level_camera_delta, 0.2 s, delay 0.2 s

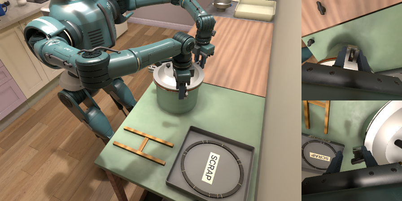R 89 533 591, 0 100 -1, -6 1 100, 51. L 208 568 817, 0 100 1, 56 1 -83, 29. Base. Camera 1486, -4 70 71, 100 5 0

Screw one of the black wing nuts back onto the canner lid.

R542500497500500500500 L500499500500500500472 B500500500
